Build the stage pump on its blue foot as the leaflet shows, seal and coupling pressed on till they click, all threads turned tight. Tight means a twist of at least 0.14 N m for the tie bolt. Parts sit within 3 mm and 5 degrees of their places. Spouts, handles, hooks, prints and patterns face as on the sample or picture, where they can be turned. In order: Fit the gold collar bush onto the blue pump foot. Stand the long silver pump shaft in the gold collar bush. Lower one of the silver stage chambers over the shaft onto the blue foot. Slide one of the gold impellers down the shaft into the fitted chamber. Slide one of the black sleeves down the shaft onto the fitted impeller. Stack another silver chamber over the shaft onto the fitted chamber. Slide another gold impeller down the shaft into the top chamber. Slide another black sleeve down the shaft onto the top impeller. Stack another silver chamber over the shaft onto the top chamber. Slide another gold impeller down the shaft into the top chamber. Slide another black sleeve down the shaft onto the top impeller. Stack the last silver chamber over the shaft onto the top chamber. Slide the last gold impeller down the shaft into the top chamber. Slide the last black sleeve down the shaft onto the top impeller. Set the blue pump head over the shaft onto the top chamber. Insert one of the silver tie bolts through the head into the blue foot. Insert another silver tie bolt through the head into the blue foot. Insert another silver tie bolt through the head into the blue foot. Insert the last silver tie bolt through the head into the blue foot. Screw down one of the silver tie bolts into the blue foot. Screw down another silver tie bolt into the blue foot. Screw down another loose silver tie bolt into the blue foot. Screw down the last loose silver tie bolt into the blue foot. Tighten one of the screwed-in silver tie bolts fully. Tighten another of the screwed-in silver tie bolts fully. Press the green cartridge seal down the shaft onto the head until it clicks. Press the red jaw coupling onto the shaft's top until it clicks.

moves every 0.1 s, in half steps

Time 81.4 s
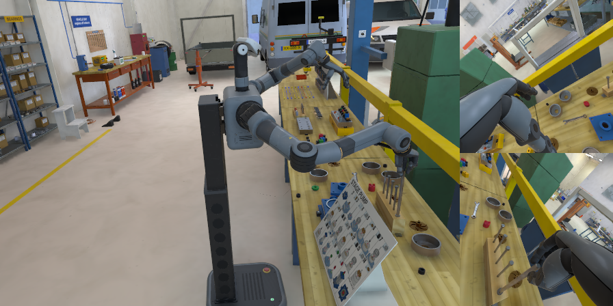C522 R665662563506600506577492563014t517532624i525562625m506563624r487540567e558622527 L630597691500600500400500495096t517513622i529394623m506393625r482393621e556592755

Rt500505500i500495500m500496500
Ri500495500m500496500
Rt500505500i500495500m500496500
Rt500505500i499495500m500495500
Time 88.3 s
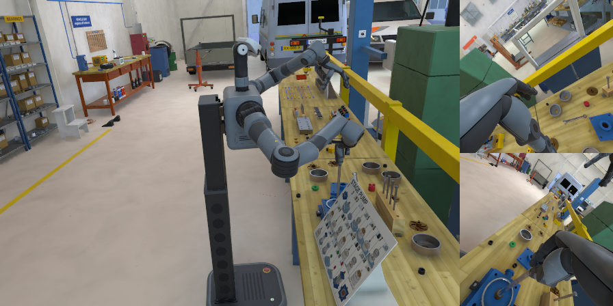C522 R611663598499599510510490599001t516539623i524556625m506558624r486543556e540622519 L630597691500600500400500495096t517513622i529394623m506393625r482393621e556592755

R500516500
R500510500
R498506499
hold
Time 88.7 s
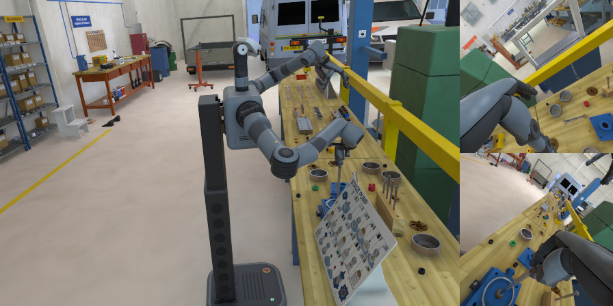C522 R611665598499599510510490599001t516539623i524556624m506558624r486543556e540623519 L630597691500600500400500495096t517513622i529394623m506393625r482393621e556592755

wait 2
R500504500t502513495i499492497m500493497
Rt501505499i500497499m500498499
Rt500499500i500501500m500501500
Rt500499500i500501500m500501500
Rt500498500i500502500m500502500
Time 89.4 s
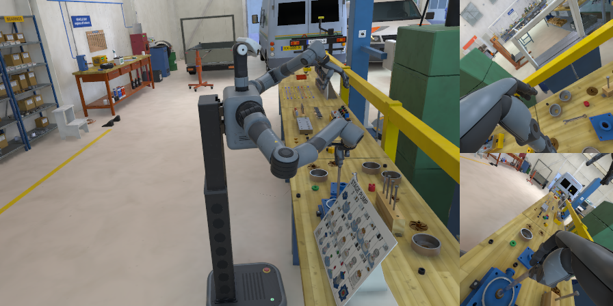C522 R611665598499599510510490599004t516538624i524558625m506559624r486543556e540623519 L630597691500600500400500495096t517513622i529394623m506393625r482393621e556592755

Rt500498500i500502500m500502500
Rt500493500i501506500m500506500r500499502
Rt500490500i501510500m500511501r500499505
Ri501510500m500511501r500497507
